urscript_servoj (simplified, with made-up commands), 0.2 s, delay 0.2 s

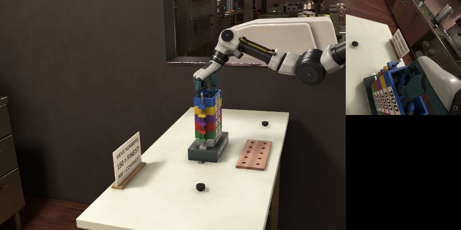R joints 47 31 65 48 -84 -40, 600 -430 986, 2 1 -100, 87 49 2, 8, tips 15 32 124, 16 64 125, 6 45 62, -10 43 56, -22 42 51. Torso joints 394. Base. Camera 530 973 1375, 13 -94 -31, -99 -12 -5
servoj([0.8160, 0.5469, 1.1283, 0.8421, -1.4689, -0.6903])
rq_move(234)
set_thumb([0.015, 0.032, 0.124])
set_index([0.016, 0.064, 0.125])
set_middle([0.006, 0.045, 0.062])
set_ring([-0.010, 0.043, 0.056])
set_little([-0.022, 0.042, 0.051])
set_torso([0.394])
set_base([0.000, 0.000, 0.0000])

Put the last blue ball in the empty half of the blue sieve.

servoj([0.8081, 0.5500, 1.1401, 0.8458, -1.4706, -0.6848])
rq_move(255)
set_thumb([0.016, 0.042, 0.121])
set_index([0.017, 0.055, 0.123])
set_middle([0.006, 0.045, 0.063])
